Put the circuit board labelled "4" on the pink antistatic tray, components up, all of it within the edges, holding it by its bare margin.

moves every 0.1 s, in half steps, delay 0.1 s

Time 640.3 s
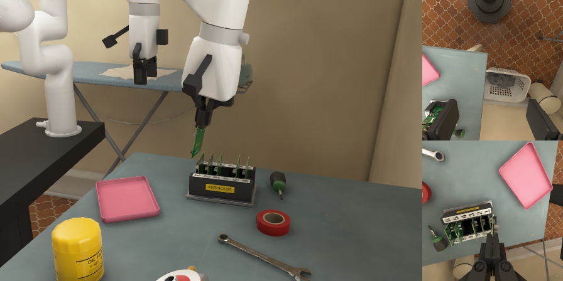C520 R494559435482598507409480536001e402507441 L458553500500600500512500599089e382483575

R421516475513524528500
R424522474514524526500
R427528476514524526500e484480485
R433534478515524524500e489484481
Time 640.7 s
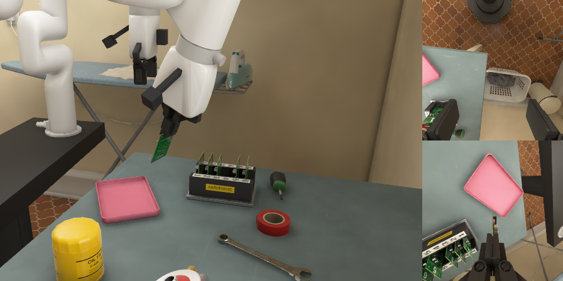C520 R478563430467592521422461548001e397502440 L458553500500600500512500599089e382483575

R439538480516524523500
R446544484518524524500
R454550487519524522500
R465560487520524520500
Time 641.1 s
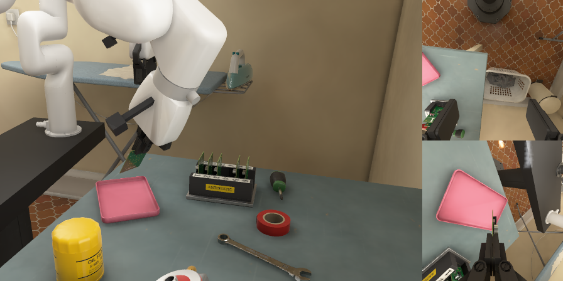C520 R466571426457582538439443554001e396499437 L458553500500600500512500599089e382483575

R476562494520524518500
R487552498516518515500e524520482
R494536498511512509500
R499518497505508503500
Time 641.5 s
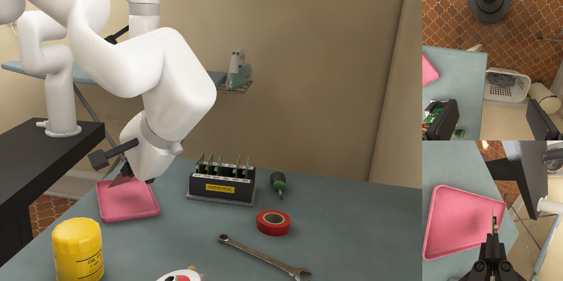C520 R461582425454571554454429554001e401503434 L458553500500600500512500599089e382483575

hold
R500500500500500500500
hold
hold
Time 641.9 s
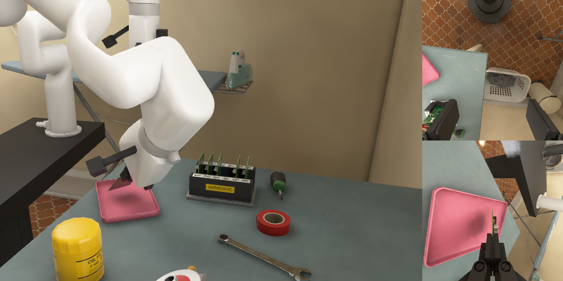C520 R461584425455570556456428554001e402504433 L458553500500600500512500599089e382483575

R500506500
R502512501
R500516500
R500514500
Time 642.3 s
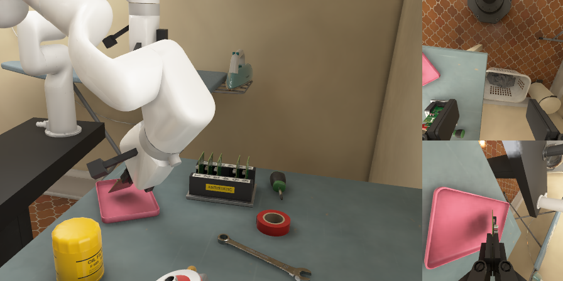C520 R462585425455570556456428554001e402505433 L458553500500600500512500599089e382483575

R500508500
R500504500500500500514
R500502500
hold
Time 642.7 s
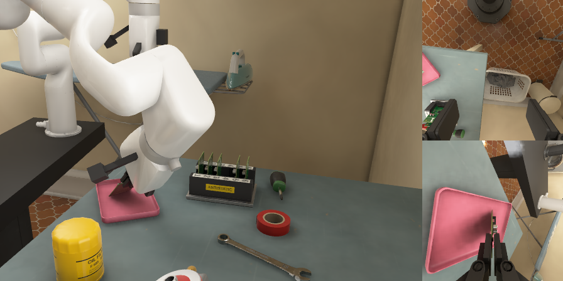C520 R461587425455570556456428554011e403505433 L458553500500600500512500599089e382483575

hold
R500500500500500500504
R500504500
R501506498500500500504
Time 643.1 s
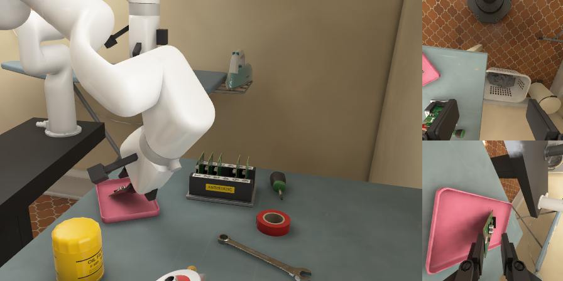C520 R461587425455570556456428554024e403506433 L458553500500600500512500599089e382483575

R501510498
R502512497500500500504
R501516498
R501516498
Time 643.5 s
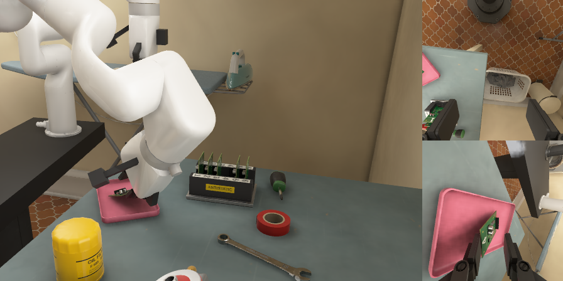C520 R462589425455570556456428554032e404507433 L458553500500600500512500599089e382483575

R501516498
R501516498
R501514498
R503508499
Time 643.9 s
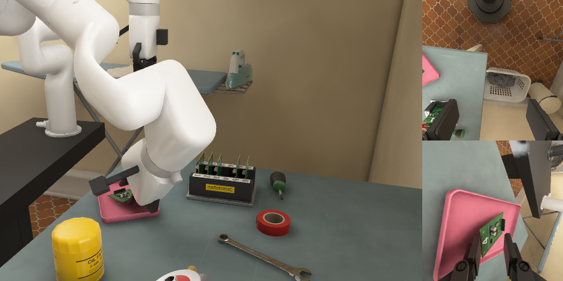C520 R462593424455570556456428554032e405508433 L458553500500600500512500599089e382483575

R505504496
R507502493
R508502488
R508500488
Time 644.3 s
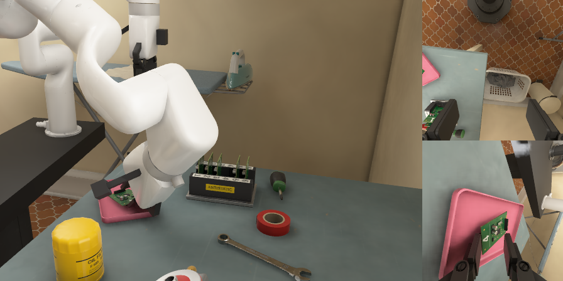C520 R463594423455570556456428554032e406509433 L458553500500600500512500599089e382483575

R505498492
hold
R502500501
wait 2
R500482500
